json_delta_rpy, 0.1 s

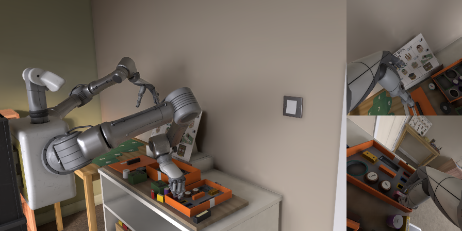R 510 -218 59, 0 5 -100, -1 -100 -5, 7, tips 16 34 134, 17 65 135, 7 49 68, -11 46 61. L 648 187 389, 0 0 -100, -100 0 0, 104, tips 9 10 133, 25 -112 135, 6 -113 135, -11 -113 131. Base. Camera -212 -1167 665, 59 78 -21, 79 -61 -4

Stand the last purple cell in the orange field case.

{"right": {"position": {"x": -0.1, "y": 0.4, "z": 6.2}, "rotation": {"roll": 0.0, "pitch": 0.0, "yaw": 0.3}, "ring": {"ring_x": 0.5, "ring_y": -1.1, "ring_z": 1.8}}}
